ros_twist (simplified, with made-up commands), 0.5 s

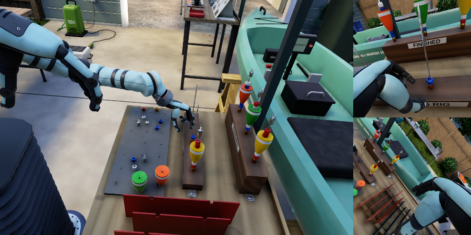R 408 -229 446, 0 0 -100, 100 0 0, 81, tips 13 -10 103, 18 89 104, 3 90 105. L 669 124 69, 15 -48 -87, -96 -29 0, 23, tips 13 -15 104, 13 -64 105, 6 -37 61. Base. Camera 515 -477 616, 15 76 -63, 99 -14 7

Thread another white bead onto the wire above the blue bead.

right_twist: {linear: {x: 0.000, y: 0.001, z: 0.000}, angular: {x: 0.00, y: 0.00, z: 0.00}}
right_gripper: {position: 0.081}
right_thumb: {thumb_x: 0.000, thumb_y: 0.000, thumb_z: 0.000}
right_index: {index_x: 0.000, index_y: 0.000, index_z: 0.000}
right_middle: {middle_x: 0.000, middle_y: 0.000, middle_z: 0.000}
left_twist: {linear: {x: -0.160, y: 0.152, z: -0.017}, angular: {x: 0.00, y: -0.01, z: -0.55}}
left_gripper: {position: 0.023}
left_thumb: {thumb_x: 0.000, thumb_y: 0.000, thumb_z: 0.000}
left_index: {index_x: 0.000, index_y: 0.000, index_z: 0.000}
left_middle: {middle_x: 0.000, middle_y: 0.000, middle_z: 0.000}
cmd_vel: {linear: {x: 0.000, y: 0.000}, angular: {z: 0.000}}
